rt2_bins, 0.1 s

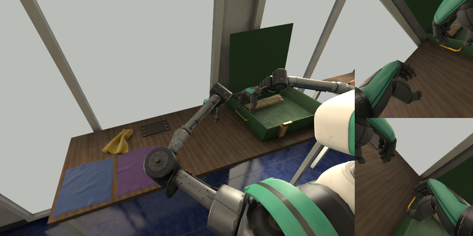R 556 -90 177, 1 1 -100, 97 26 1, 44, tips 15 17 125, 21 76 126, 4 76 125, -13 77 122, -28 79 109. L 557 80 178, 1 0 -100, -97 26 -1, 43, tips 15 -18 124, 21 -76 125, 4 -76 125, -13 -77 122, -28 -79 109. Base. Camera -5 405 700, 75 -18 -63, -30 -95 -8

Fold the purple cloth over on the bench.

0 128 128 128 128 128 128 139 128 128 128 128 128 128 128 128 128 128 128 128 128 128 128 128 128 128 128 128 128 140 128 128 128 128 128 128 128 128 128 128 128 128 128 128 128 126 151 128
